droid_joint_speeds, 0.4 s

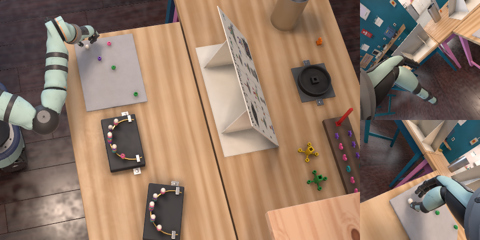R joints 76 58 -52 115 82 -95 87, 554 -129 41, 0 0 -100, 98 22 0, 22, tips 13 22 104, 20 57 106, 6 56 105. L joints 108 75 -45 104 131 -128 99, 513 226 314, 0 0 -100, -100 0 0, 81, tips 13 10 103, 18 -89 104, 3 -90 105. Torso joints 162. Base. Camera 340 -1145 1874, 21 32 -92, 93 -34 9

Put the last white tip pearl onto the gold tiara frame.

[-0.11, -0.03, -0.03, -0.01, -0.16, 0.08, -0.03, 0.73, 0.000, 0.000, 0.000, 0.000, 0.000, 0.000, 0.000, 0.000, 0.000, 0.00, 0.00, 0.00, 0.00, 0.00, 0.00, 0.00, 0.00, 0.000, 0.000, 0.000, 0.000, 0.000, 0.000, 0.000, 0.000, 0.000, 0.000, 0.000, 0.000, 0.000]
